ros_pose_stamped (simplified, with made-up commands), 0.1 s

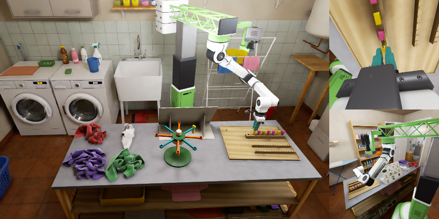R 695 157 98, 0 0 -100, 89 -46 0, 11. Base. Camera 1481 -978 1074, -74 37 -56, 44 90 0
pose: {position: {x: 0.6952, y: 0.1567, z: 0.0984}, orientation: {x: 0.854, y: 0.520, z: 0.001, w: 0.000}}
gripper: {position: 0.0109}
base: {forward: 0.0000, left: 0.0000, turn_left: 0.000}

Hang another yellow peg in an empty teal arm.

pose: {position: {x: 0.6934, y: 0.1522, z: 0.1242}, orientation: {x: 0.854, y: 0.521, z: 0.000, w: 0.001}}
gripper: {position: 0.0000}
